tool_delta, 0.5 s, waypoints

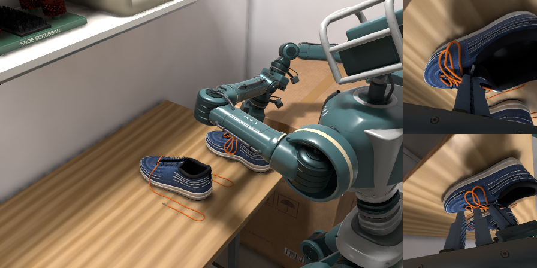R 200 747 1260, -48 80 -37, 49 -10 -86, 14. L 130 800 1150, -31 95 7, 5 9 -99, 2. Base. Camera 919, -2 57 82, 100 3 0

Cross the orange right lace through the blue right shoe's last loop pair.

R500500500 L501501501505514499498 B500500500
